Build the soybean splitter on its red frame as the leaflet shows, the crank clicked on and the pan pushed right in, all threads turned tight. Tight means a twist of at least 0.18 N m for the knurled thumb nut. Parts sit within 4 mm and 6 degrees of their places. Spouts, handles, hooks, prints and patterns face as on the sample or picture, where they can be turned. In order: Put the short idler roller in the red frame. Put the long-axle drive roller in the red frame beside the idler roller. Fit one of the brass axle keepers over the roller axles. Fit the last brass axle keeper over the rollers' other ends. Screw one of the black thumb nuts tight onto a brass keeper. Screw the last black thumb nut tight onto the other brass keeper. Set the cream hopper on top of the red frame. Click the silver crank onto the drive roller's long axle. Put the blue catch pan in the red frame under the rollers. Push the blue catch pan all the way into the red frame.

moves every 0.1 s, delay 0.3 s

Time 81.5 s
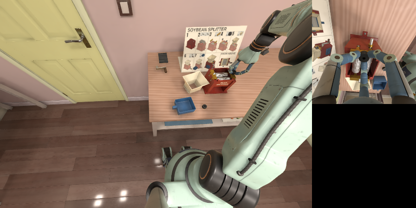C562 R619619368500600499469499405021t500482646i515509646m483510646e579528297

R500497500
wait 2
R500497500500499500500t500512495i485491492m515491492
R500497500500497500500t500499500i499500500m501500500
R500498500500494500500t500498500i502501500m498501500
R500498500500488500500t500496500i503501500m497502500
R500499500500471500500t500494499i506502499m496503499
R500500500500454500500t500495500m496502499
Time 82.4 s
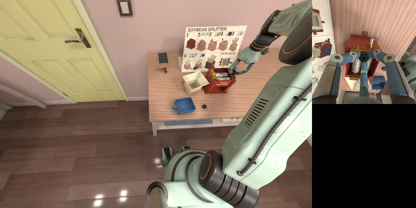C562 R619619368499600499472499404023t500481647i516510647m482510647e579528297

R500501499500448500500m498501500
R500501499500446500500
R500500500500446500500
R500500500500446500500
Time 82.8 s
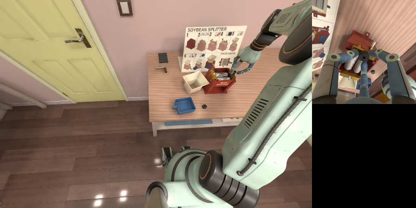C562 R619618368500600500513500401033t500475646i521512646m478513646e579528297

R500500500500446500500
R500500500500446501500
R500500500499447501500
R500500500500446500500
